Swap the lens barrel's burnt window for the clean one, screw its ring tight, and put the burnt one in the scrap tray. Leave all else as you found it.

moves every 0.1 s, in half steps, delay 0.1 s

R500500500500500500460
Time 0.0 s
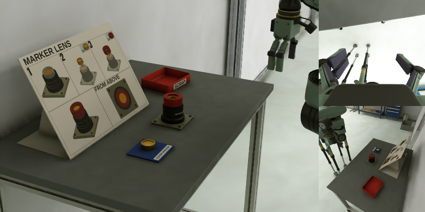C525 R595643631500600500557500582120e673618606

R489502498500518500460
R474502495500548500460
R458502493500574500460e475470509
R447502491500592500464e466488532
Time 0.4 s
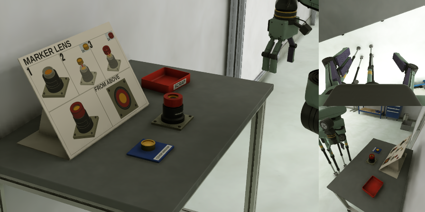C525 R591643630500600500575500566104e672615605

R445504492500598500500e459496540
R443504490500602500500e456500542
R440502488500604502500e454502543
R443500490500604502500e453500539
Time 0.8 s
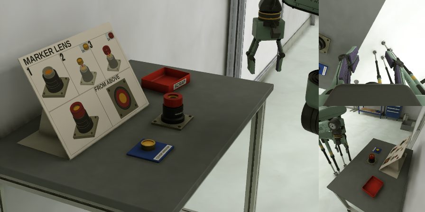C525 R578644628501600500600499497072e663612613

R445502492500602502500e452498535
R443502490500602500500e448498536
R443502490500602500500e446500534
R443502490500602502500e448502532
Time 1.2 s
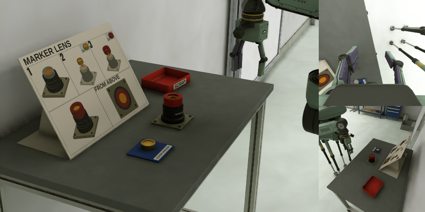C525 R566644626501600500570499429072e653612622

R443502490500604502500e447500528
R445502492500602502500e446500524
R443502490500602502500e445496520
R443504490500602500500e446490516
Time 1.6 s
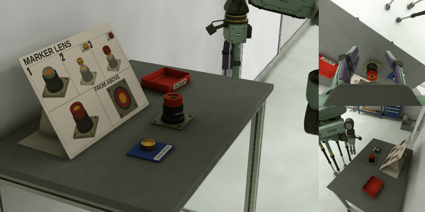C525 R553644625500600500500500400072e640611628

R443504490500604500500e448480507
R445502490500602502500e450486507
R443502490500604502500e449482503
R443504490500602502500e446490506
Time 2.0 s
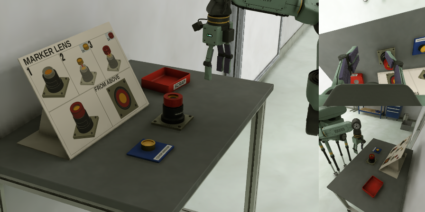C525 R541645622500600500429500429072e629608630

R443504490500602500500e443502510
R441504490500604502500e439510513
R443504490502602502500e441508511
R445504490500602500500e446498504
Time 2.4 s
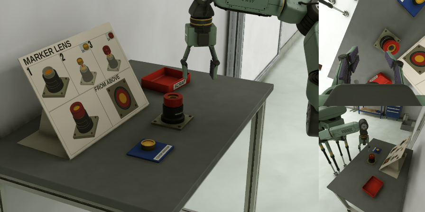C525 R528646620500600500400500499072e616607632

R445508490500602500500e445502502
R445510490500602502500e448496495
R453512492500588502500e463484488
R466510495500568502500e477478487
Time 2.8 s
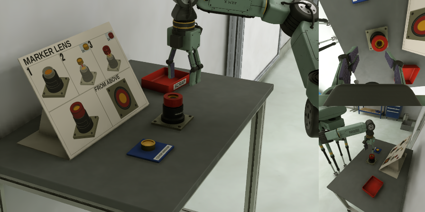C525 R516648618500600500426500568072e604607633

R481508498500540502500e488486492
R494504499500516500500
hold
hold
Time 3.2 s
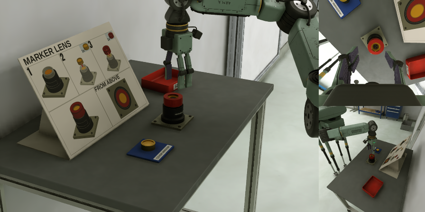C525 R512649618500600500446500584072e600604631

R495516507
R491536514
R491552514
R494562511
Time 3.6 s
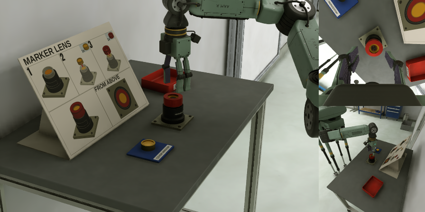C525 R511654620500600500446500584072e600606632

R497552505
R500536502500498502460
R502518500500498502460
R500508500500500500460
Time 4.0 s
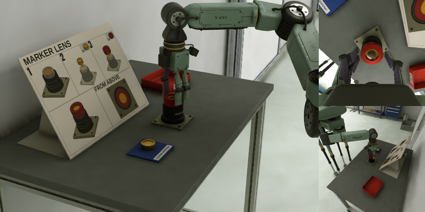C525 R511664621500600500445500584068e600610634

R498504500500500500460
R500502498500500500460
R500502498500500500490
R500502498500500500490
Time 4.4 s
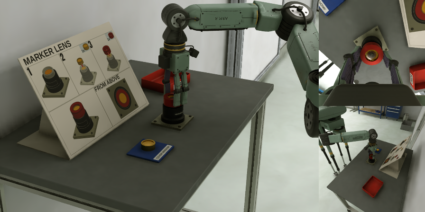C525 R510665621500600500445500584056e600610634

R500502498500500500490
hold
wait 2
R500500500500458500500
R500500500500414500500e493534514
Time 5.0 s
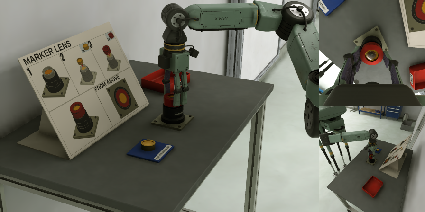C525 R510665621500600500443500582056e600610634

R500500500500396500500
R500498500500396500500
R498498500500396500500
R498498500500398500500
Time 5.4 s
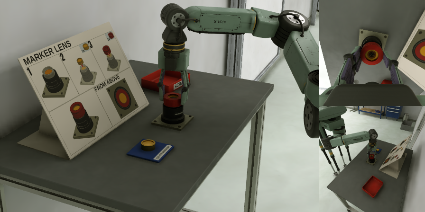C525 R510665621500600500402500519056e598617637

R498496500500398500500
R498496500500396500500
R498496498500398500500e496502501
R498496498500398500500
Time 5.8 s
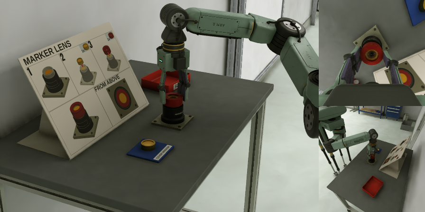C525 R510665621500600500417500445056e596624639

R500496498500396500500e496504501
R500496498500396500500e502492498
R500496498500396500500
R500496498500398500500e502498500
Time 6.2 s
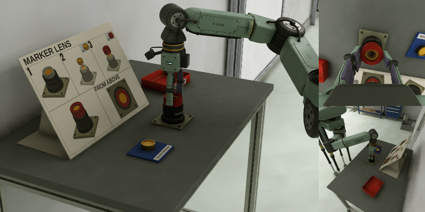C525 R510665621500600500478500402056e596623639

R500496498500396500500e502492498
R500496498500398500500
R500496498500396500500e502494498
R502496498500394500500
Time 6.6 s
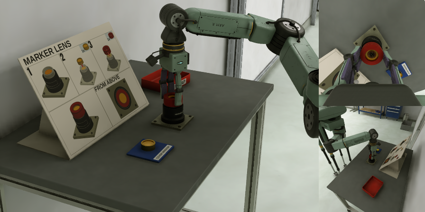C525 R510665620500600500553500415056e596624639

R502496500500396500500e498508502
R502496500500396500500e504494499
R502496500500396500500
R502496500500396500500e498502500
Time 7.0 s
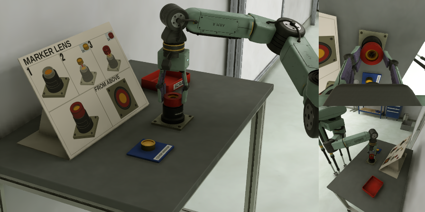C525 R510665620500600500597500477056e596624639

R502496500500396500500e503490497
R502496500500396500500
R502496500500396500500e502496500
R502496500500404500500e503488497
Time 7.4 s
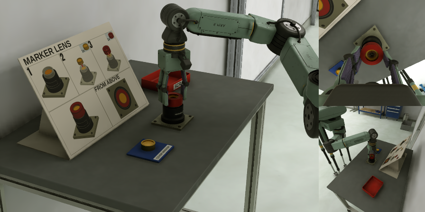C525 R510664620500600500585500552056e596624639

R500496500500440500500
R500496500500480500500
hold
hold
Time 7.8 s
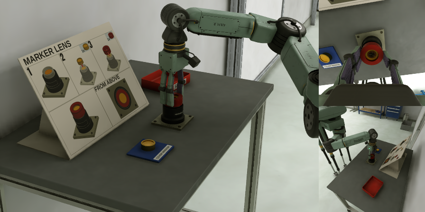C525 R511664620500600500561500579056e597623639

R500496500500544500514
R500496500500590500509
R500496500500608500500
R500500500500608500500e510464488
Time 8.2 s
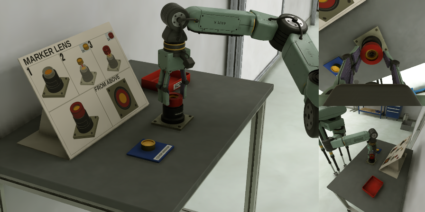C525 R510664620500600500588500547064e597620638

R500502500500608500500
R500502500500608500500e505488495
R500500500498606500500e504498499
R500500502500606500500e501508504
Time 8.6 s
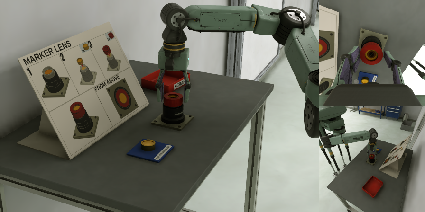C525 R510664620500600500595500469065e598615636

R500500502500608500500
R500502498500606500500e500504502
R500500500500606500500e500504502
R500500500500606500500e502496498
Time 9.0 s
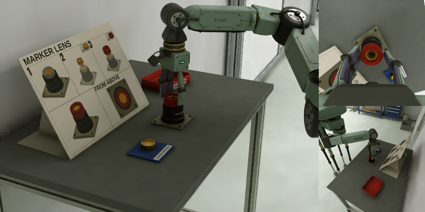C525 R510664620500600500544500410065e599615636

R500500500500608500500e502500500
R500500500500606500500
R498502500500606500500e500502502
R500500500500608500500e500502502
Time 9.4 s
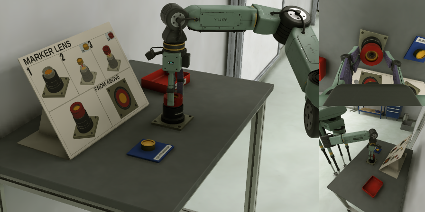C525 R510664621500600500465500406065e599614636

R500502500500604500500e499510504
R500500502502608500500e500502500
R500500500500606500500e500502500
R500500500500608500500e500500500
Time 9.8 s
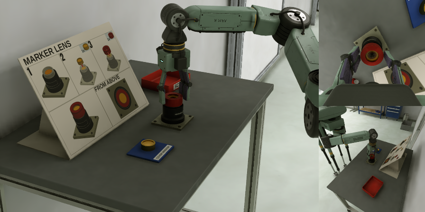C525 R510664621500600500408500460065e599615636

R500500500500606500500e502494498
R500500500500606500500e500500500
R500500500500608500500
R498502500500602500460e502480491
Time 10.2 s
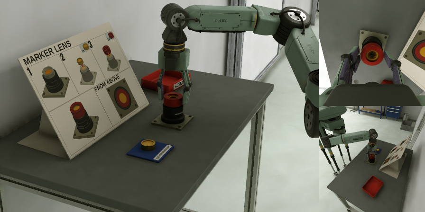C525 R510664621500600500407500538065e599615636

R500500500500566500460
R500500500500520500460
R500500500500462500460
R500498500500414500460
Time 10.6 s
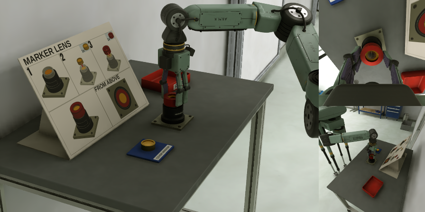C525 R510665621500600500426500567057e599612635

R500498500500394500490
R500498500500390500490
R500496500500394500490
R500496500500392500500
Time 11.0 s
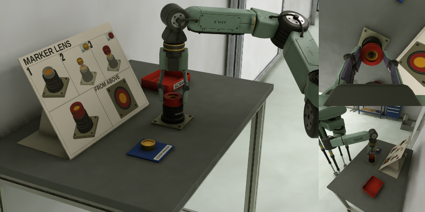C525 R510665621500600500400500495056e598618637

R500496500500390500500
R500494500500390500500e497508503
R500494500500392500500
R500494500500390500500e496504501
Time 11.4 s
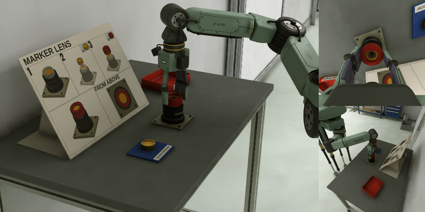C525 R510664621500600500435500424056e597623639

R500494500500390500500e502492498
R500494500500392500500
R500494500500392500500e502498500
R500494500500390500500e502492498
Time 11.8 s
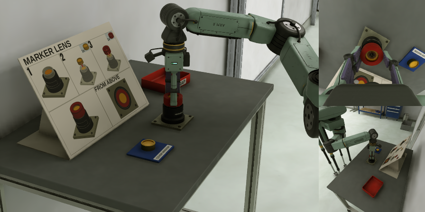C525 R510664621500600500511500401056e596624639

R500494500500390500500
R500494500500392500500e502496500
R500494500500390500500
R500494500500390500500e502492498
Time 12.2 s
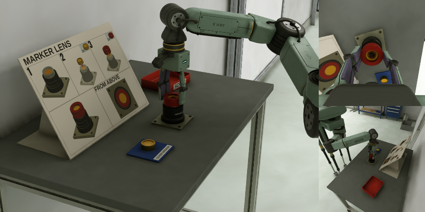C525 R510664621500600500581500441056e596624639

R500494500500392500500e505488497
R500494500500392500500
R500494500500388500500e504496499
R500494500500390500500e502494498
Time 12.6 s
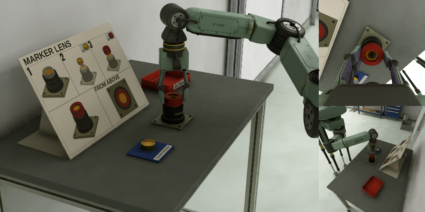C525 R510664621500600500598500519056e596624639

R500494500500394500500e498502500
R500494500500400500500e502492498
R500494500500436500500
hold
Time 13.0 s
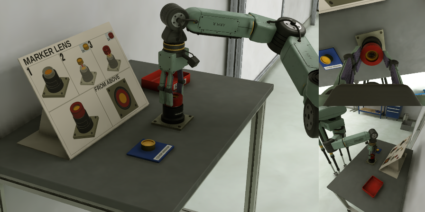C525 R510664621500600500559500581056e597623639

hold
hold
R500494500500544500514
R500496500500590500509e508466490
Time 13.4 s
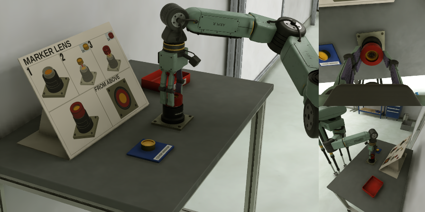C525 R510664621500600500559500581056e597623639

R500496500500608500500
R500500498498608500500
R500502498498608500500
R502502500500608500500e503494497
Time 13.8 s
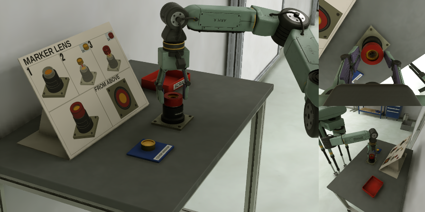C525 R510664621500600500599500515066e598616636

R502500500500610500500e500504502
R500502502500608500500e499510504
R500500502500608500500
R500502500500608500500e500502500
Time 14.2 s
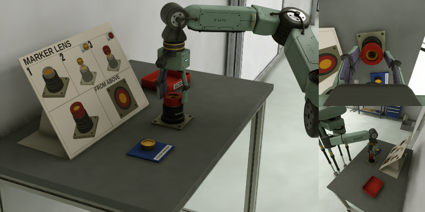C525 R510664621500600500578500438066e598615636

R500500500500608500500
R500500500500608500500e500500500
R500500500500610500500e500502502
R500502498500608500500e499508504
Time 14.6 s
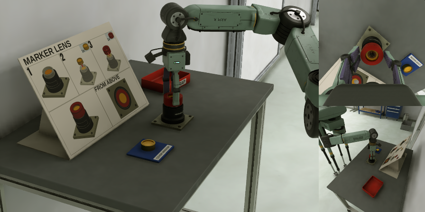C525 R510664621500600500508500400066e598614636

R500500500500608500500e500504502
R500500500500608500500e503496497
R500500500500608500500e502500500
R500500500500608500500e500502502
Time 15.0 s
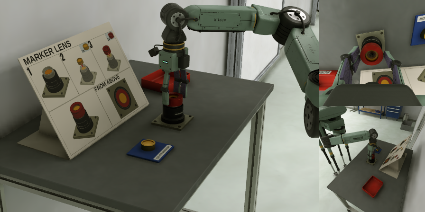C525 R510664621500600500441500419066e598614636

R500500500500608500500e498506502
R500502500500608500500
R500502500500608500500e500502500
R500500500500608500500e498500500
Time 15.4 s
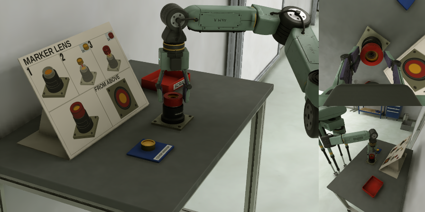C525 R510664621500600500400500499066e599614636

R500500500500608500500e500502502
R500500500500602500460e500502502
R500500500500566500460
R500500500500520500460
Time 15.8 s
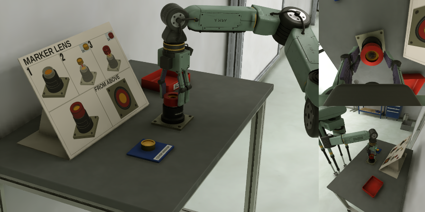C525 R510664621500600500426500568064e599615636

R500500500500462500460
R500498500500414500490
R500498500500394500490e490538512
R500498500500390500490
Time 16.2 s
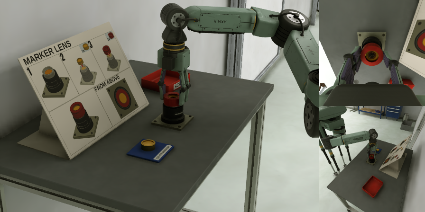C525 R510664621500600500407500536057e598617637

R500496500500392500500
R500496500500390500500
R500494500500392500500e498500500
R500494500500390500500
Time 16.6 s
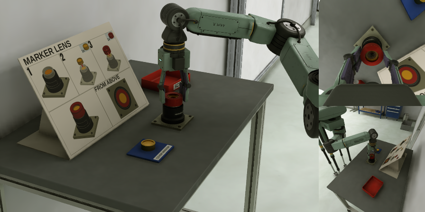C525 R510664621500600500410500456056e596624639

R500494500500392500500e499488496
R500494500500392500500
R500494500500392500500e500500500
R500494500500388500500e502490498
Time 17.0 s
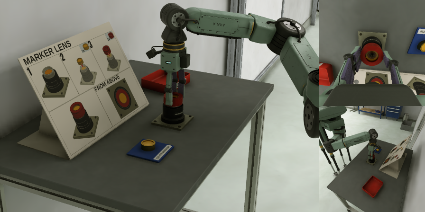C525 R510664621500600500470500405056e596624639

R500494500500390502500
R500494500500390502500e500496498
R500494500500390500500e502492498
R500494498500390500500
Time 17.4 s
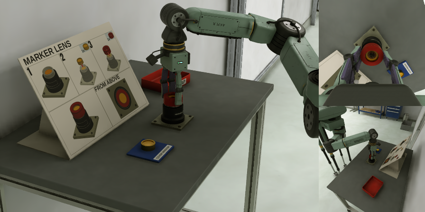C525 R510664621500600500549500413056e596624639

R500494498500388500500e498496498
R500494498500390500500e502492498
R500494498500390500500e502490498
R500494498500392500500e500494498
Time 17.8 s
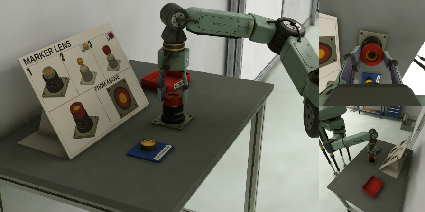C525 R510664621500600500598500478056e596623639

R500494498500392500500
R500494498500390500500e500496498
R500494498500388500500e502492498
R500494500500398500500
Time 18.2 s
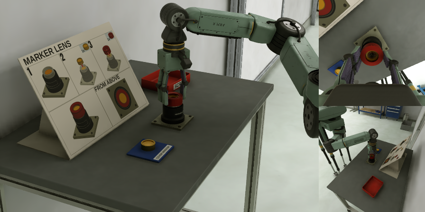C525 R510664621500600500583500556056e596623639

R500494500500436500500
R502494500500476500500
hold
hold
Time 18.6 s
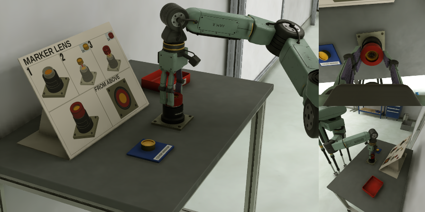C525 R510664621500600500555500583056e596625639

R500494498500546500514
R500494498500592500509
R502496500500606500500
R500502502500610500500
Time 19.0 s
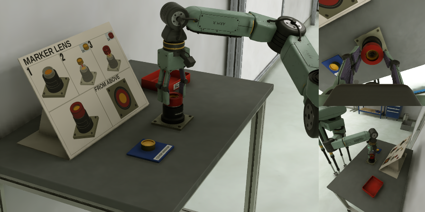C525 R510663621500600500585500552064e596622639

R500502500500608500500
R500500500500608500500
R500500500500610500500e507478492
R500500500500610500500e505490497
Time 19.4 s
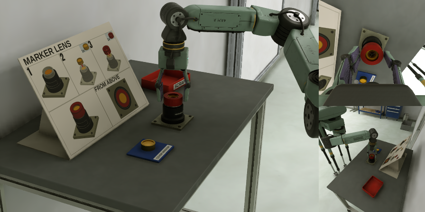C525 R510664621500600501596500473066e598616636

R500502500498606502500e502504502
R500502500500608502500e502504502
R500500500500610500500e502498500
R500500500500608500500e502502502
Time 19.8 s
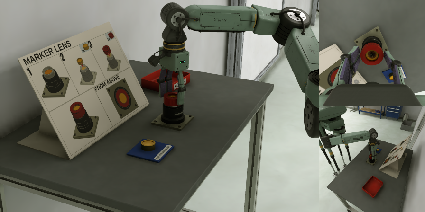C525 R510664621500600500547501412066e599615636

R500500500500610500500
R500500500500606500500e500502500
R500500500500610500500e500502500
R500502500498608500500e499508504
